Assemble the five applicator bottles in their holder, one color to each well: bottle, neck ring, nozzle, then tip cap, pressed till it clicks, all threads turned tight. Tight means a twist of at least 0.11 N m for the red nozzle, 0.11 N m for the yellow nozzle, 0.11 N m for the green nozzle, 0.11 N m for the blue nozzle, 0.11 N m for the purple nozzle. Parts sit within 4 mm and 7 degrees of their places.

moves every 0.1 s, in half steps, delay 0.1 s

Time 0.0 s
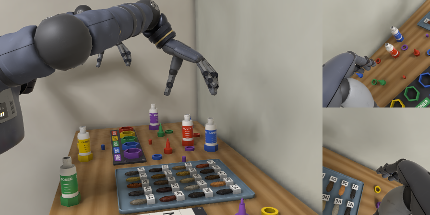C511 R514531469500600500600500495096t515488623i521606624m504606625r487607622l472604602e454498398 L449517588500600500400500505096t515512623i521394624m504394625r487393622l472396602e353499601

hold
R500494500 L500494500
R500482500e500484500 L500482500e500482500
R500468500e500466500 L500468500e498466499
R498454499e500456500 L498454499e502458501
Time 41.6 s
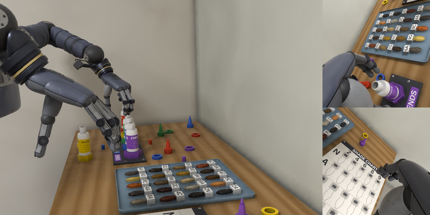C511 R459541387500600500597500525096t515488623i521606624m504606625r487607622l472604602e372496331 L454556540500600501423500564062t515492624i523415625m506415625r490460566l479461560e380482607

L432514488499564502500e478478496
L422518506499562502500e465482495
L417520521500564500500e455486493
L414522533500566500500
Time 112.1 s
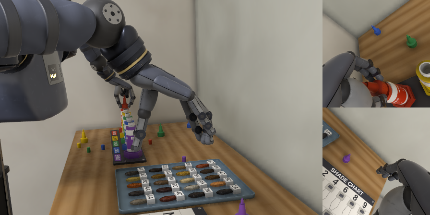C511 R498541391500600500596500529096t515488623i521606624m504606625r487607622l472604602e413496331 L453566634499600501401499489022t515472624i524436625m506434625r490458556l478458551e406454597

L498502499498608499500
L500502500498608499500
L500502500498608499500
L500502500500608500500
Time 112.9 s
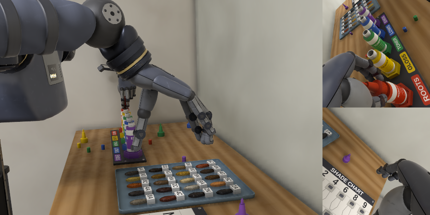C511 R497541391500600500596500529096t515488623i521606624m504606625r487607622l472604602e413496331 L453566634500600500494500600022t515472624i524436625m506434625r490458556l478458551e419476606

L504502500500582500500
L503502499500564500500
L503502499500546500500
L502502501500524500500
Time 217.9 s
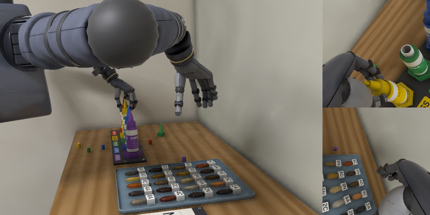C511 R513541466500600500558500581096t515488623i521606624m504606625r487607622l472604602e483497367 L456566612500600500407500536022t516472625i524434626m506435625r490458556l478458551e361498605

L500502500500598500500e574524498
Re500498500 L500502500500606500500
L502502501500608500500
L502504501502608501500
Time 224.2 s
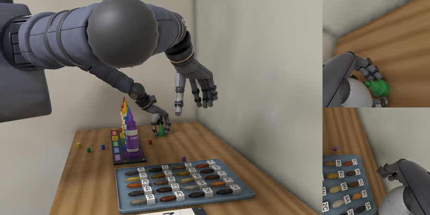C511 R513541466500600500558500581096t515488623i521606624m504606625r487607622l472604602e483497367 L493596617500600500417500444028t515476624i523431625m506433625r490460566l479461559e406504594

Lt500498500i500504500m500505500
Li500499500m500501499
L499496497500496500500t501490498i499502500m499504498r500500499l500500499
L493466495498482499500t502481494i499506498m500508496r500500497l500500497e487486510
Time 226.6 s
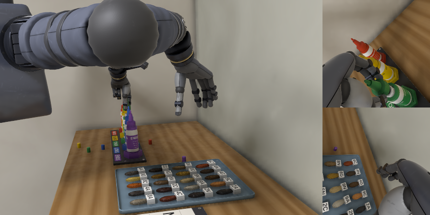C511 R513541466500600500558500581096t515488623i521606624m504606625r487607622l472604602e483497367 L459560589500600500500500400023t515473624i524434625m506436625r490457556l478458551e393482598

L501512498
L501512498
L500512500
L500512500
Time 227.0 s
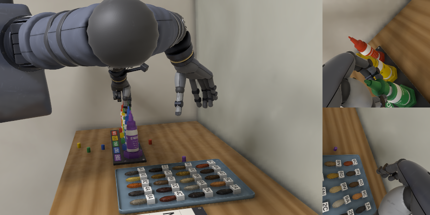C511 R513541466500600500558500581096t515488623i521606624m504606625r487607622l472604602e483497367 L460563589500600501500501400023t515473624i524434625m506436625r490457556l478458551e394484598

L500512500
L500510500
L498508499
hold
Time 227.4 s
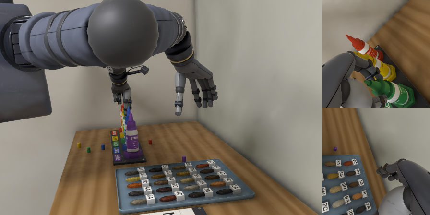C511 R513541466500600500558500581096t515488623i521606624m504606625r487607622l472604602e483497367 L460565589500600501500501400023t515473624i524434625m506436625r490457556l478458551e395485598

Lt500482495m500509497
Lt500480494i499510497m500510496
Lt501478493i499511497m499511496
L499504502497520501500t501479493e489490502
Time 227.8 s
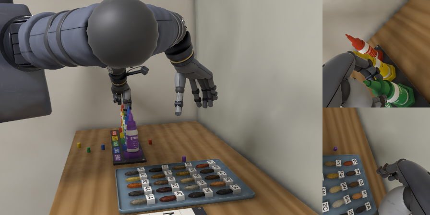C511 R513541466500600500558500581096t515488623i521606624m504606625r487607622l472604602e483497367 L460565589500600501500501400023t515473624i524434625m507436625r490457556l478458551e395485598

L499504502497560501500t501479494i498509497m499510496
L499504502500590500500t501480494
L498504499500602500500
L498504499498606499500
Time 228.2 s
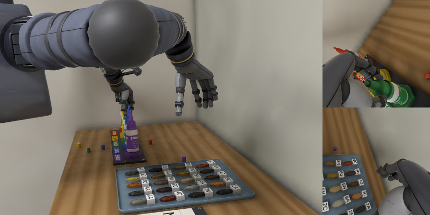C511 R513541466500600500558500581096t515488623i521606624m504606625r487607622l472604602e483497367 L460565589500600500455500411022t515473624i524434625m505436625r490457556l478458551e381483602

L498504499498606499500
L498504499500598500500
L498504499500582500500
L498504499498568499500t500481495m500509497
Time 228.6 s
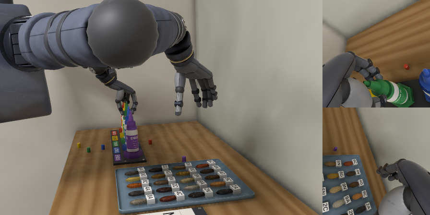C511 R513541466500600500558500581096t515488623i521606624m504606625r487607622l472604602e483497367 L460565589499600500407500464022t515473624i524434625m505437625r490457556l478458551e367483604

L498504499498562499500i499509498
L498504499500556500500
L499504502500550500500e497514503
L499504502500548500500
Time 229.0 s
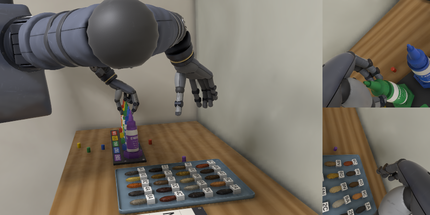C511 R513541466500600500558500581096t515488623i521606624m504606625r487607622l472604602e483497367 L460565589500600501400500507022t514473624i524434625m505436625r490457556l478458551e366481603

L497506501498548499500
L497504501500556500500
L498504499499564502500
L498504499497572501500
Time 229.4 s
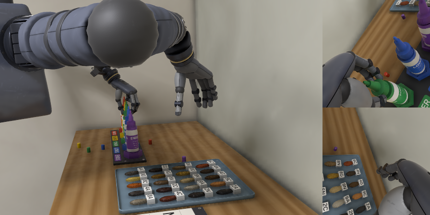C511 R513541466500600500558500581096t515488623i521606624m504606625r487607622l472604602e483497367 L460565589500600501410500544022t514473624i524434625m505436625r490457556l478458551e366490605

L498506499498584499500
L500506500500596500500e569530494
L500506500499602502500
L500504500499606502500e600516481
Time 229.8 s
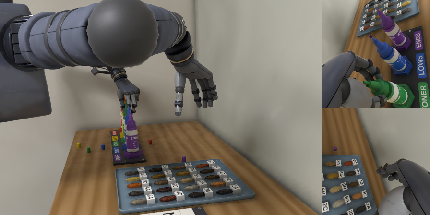C511 R513541466500600500558500581096t515488623i521606624m504606625r487607622l472604602e483497367 L460565589500600501454500589022t514473624i524434625m505436625r490457556l478458551e379497604

L498504499499606502500
L498506499500604500500e593506470
L498504499500604500500
L497504501501604503500
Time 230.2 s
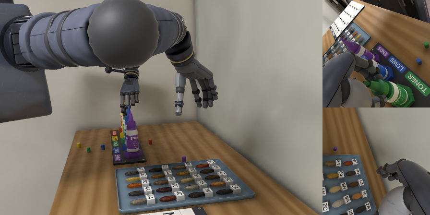C511 R513541466500600500558500581096t515488623i521606624m504606625r487607622l472604602e483497367 L460566589501600500528500596022t514473624i524434625m505436625r490457556l478458551e398499598

L499504502501598503500e569494465
L499504502499588502500
L499504502499572502500t502481494
L499504502502554501500
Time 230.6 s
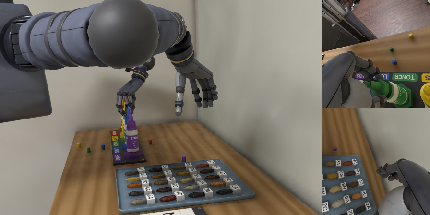C511 R513541466500600500558500581096t515488623i521606624m504606625r487607622l472604602e483497367 L460566589500600499582500557022t514473624i524434625m505436625r490457556l478458551e409498592

L499504502502532501500
hold
hold
Lt502484496i499508498m500508497
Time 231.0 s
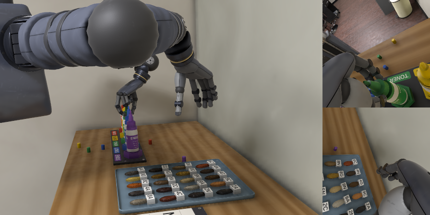C511 R513541466500600500558500581096t515488623i521606624m504606625r487607622l472604602e483497367 L460566589500600500592500540022t514473624i524434625m505436625r490457556l478458551e411497591

L499506502t501493499i499503499m500503499
Lt500501500i500499500m500499500
Lt500502500i500498500m500498500
L499504502500494500500t500503500i500497500m500497500
L499502502500482500500t500503500i500496500m500496500
L499500502500446500500t500505500i500495500m500493500r500502504l501502502e483500511
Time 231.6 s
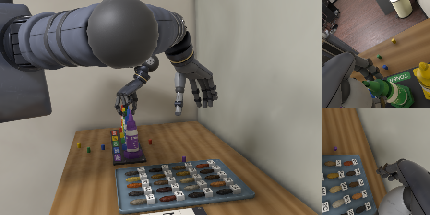C511 R513541466500600500558500581096t515488623i521606624m504606625r487607622l472604602e483497367 L460566589500600500590500543028t514476625i524431625m505433625r490457556l478458551e410498591

L498500499500412500500t501503500i500497500l501502503
L498498499500396500500m501496500r500502507l501502506
L497498501499394497500m501499500r500500504e423504539
L499498502499394497500r500500504l500501503
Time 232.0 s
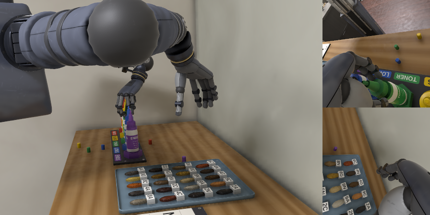C511 R513541466500600500558500581096t515488623i521606624m504606625r487607622l472604602e483496367 L460566589499600501547500588037t515479624i524428625m506427626r490459561l479461556e399499597

L500498500500392500500l500500502e407492535
L498498499500392500500r500500502l500500502
L498498499501392498500r500500502e398486525
L500498500499394497500
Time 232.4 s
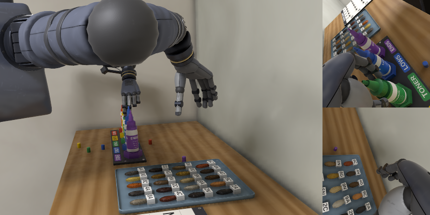C511 R513541466500600500558500581096t515488623i521606624m504606625r487607622l472604602e483496367 L460566589499600501470499595037t515479624i524428625m506427626r490459564l478461559e379497604

L500498500499396497500r500501501e415472508
L499498497501410498500
L501496498501426498500
L501498498501434498500e480456496
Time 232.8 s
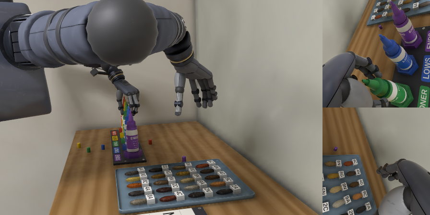C511 R513541466500600500558500581096t515488623i521606624m504606625r487607622l472604602e483496367 L460566589499600500415499552037t515479624i524428625m506427626r490460566l478461559e366491605

L501500498501440498500
L499500497500444500500e498464495
L499500497497448501500e494496500
L500500500498448499500e486520503
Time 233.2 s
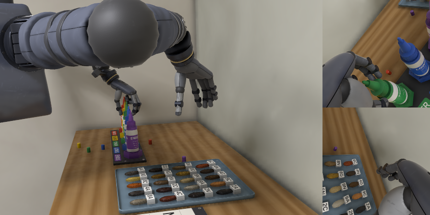C511 R513541466500600500558500581096t515488623i521606624m504606625r487607622l472604602e483497367 L460566589499600500401499512037t515479624i524428625m506427626r490460566l478461559e364485604

L499500502500442500500
L499500502502432501500
L502498501502426501500
L504498500501416498500
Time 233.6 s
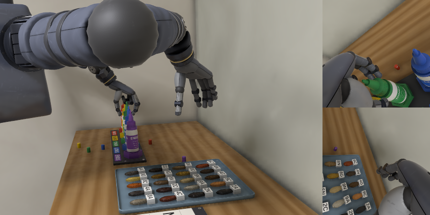C511 R513541466500600500558500581096t515488623i521606624m504606625r487607622l472604602e483497367 L459566589499600500406499467037t515479624i524428625m506427626r490460566l478461559e366489605

L504500501501402498500
L502500501500394500500e587510491
L500500500500392500500
L500500500501400503500
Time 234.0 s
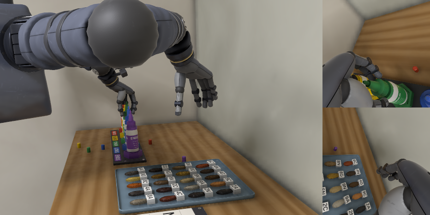C511 R513541466500600500558500581096t515488623i521606624m504606625r487607622l472604602e483497367 L460566589501600500451500413037t515479624i524428625m506427626r490460566l478461559e382492603

L501500498501412503500e584510477
Re500492500 L500500500499428502500
L500500500499446502500
L498502499499468502500
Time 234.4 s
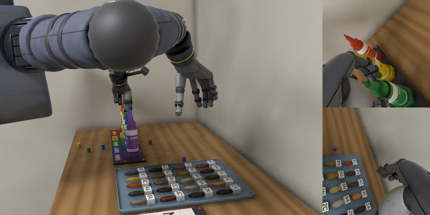C511 R514541466500600500558500581096t515488623i521606624m504606625r487607622l472604602e483496367 L460565589500600500510500400037t515479624i524428625m506427626r490460566l478461559e395494599

L498502499500486500500
hold
hold
Lt500498500i500501500m500502500
